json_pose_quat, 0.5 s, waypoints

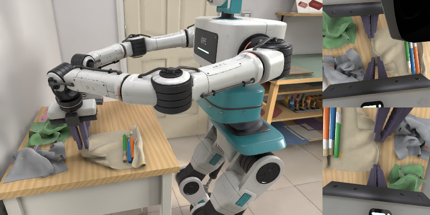R 583 -11 819, 8 11 -99, 100 -4 8, 2. L 581 93 838, -5 -25 -97, -100 4 4, 9. Base. Camera 470 790 1270, -19 -89 -41, -98 21 0
{"right": {"position": [0.583, -0.011, 0.819], "rotation": [0.010, -0.718, -0.693, -0.066], "gripper": 0.002}, "left": {"position": [0.581, 0.093, 0.838], "rotation": [0.105, 0.690, -0.713, 0.070], "gripper": 0.009}, "base": [0.000, 0.000, 0.000]}

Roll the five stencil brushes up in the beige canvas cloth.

{"right": {"position": [0.584, -0.012, 0.819], "rotation": [0.009, -0.718, -0.693, -0.066], "gripper": 0.005}, "left": {"position": [0.586, 0.096, 0.853], "rotation": [0.103, 0.690, -0.713, 0.067], "gripper": 0.018}}
